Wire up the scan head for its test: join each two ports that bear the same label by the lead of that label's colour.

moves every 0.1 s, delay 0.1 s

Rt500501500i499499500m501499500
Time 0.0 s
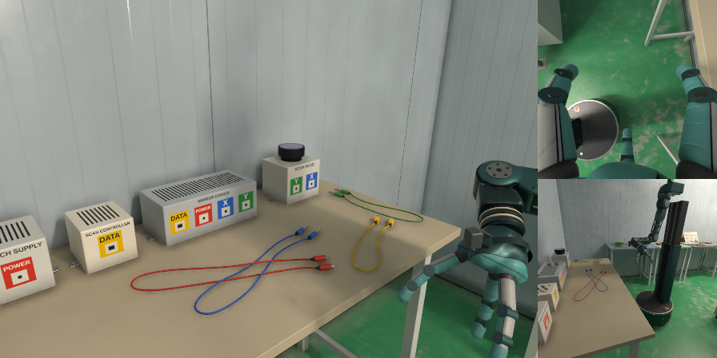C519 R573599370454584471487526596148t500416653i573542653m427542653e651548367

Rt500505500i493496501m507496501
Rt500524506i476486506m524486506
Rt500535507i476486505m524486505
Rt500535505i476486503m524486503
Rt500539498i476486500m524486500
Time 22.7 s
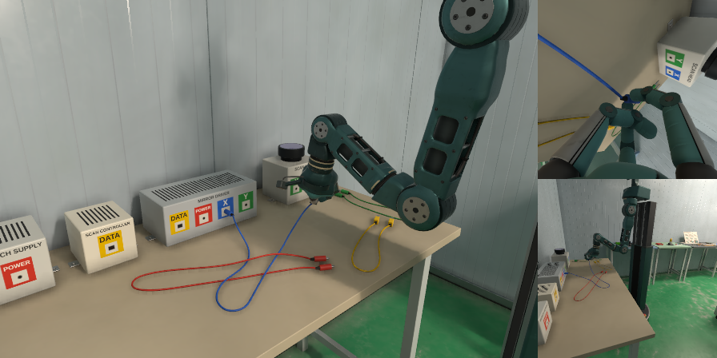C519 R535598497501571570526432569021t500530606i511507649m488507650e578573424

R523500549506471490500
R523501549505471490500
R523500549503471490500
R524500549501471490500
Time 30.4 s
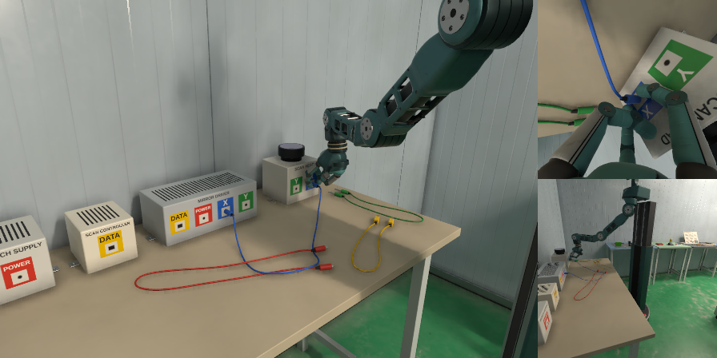C519 R541611552466585541445447564034t500529606i521512653m480512652e568547477

R504486495
R506475489501501500500
R505474481505505502500
R502479474509509505500
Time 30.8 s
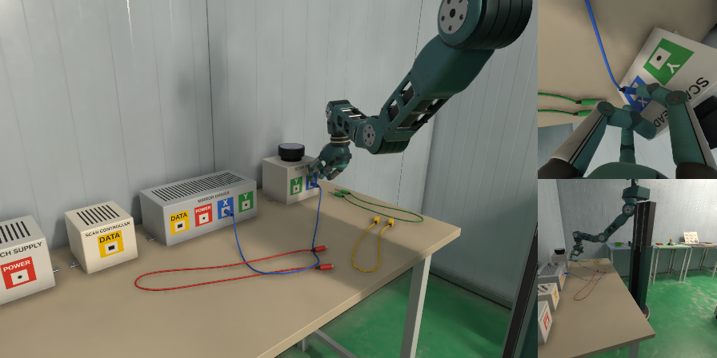C519 R542604549466584543446445564034t500529606i521512653m480512652e569550474

R498485468511513506500
R493492459511521507500
R489498451508527508500
R489500450504530509500
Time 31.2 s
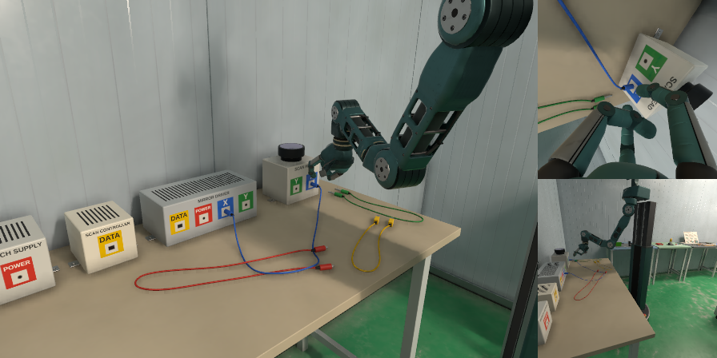C519 R541598534472573563469431566034t500529606i521512653m480512652e572564454

R489500453501531509500
R489501457499531509500
R490501459498531508500
R490500460496531508500
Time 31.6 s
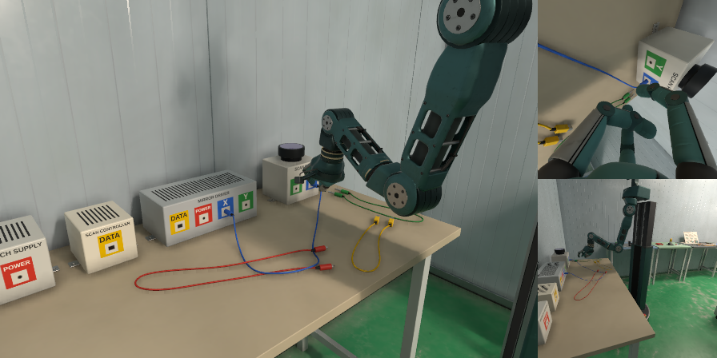C519 R537598514495570572510429570034t500529606i521512653m480512652e574571435

R490499460495531508500
R490499460494531508500
R490500459494531508500
R491500458493531507500
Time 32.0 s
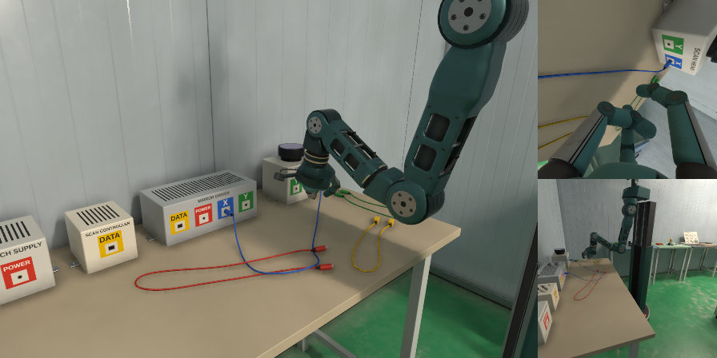C519 R533598494521576561553439558034t500529606i521512653m480512652e573572428

R491502457492531505500
R490507456490530503500
R491514459488528500500
R493520467487522496500
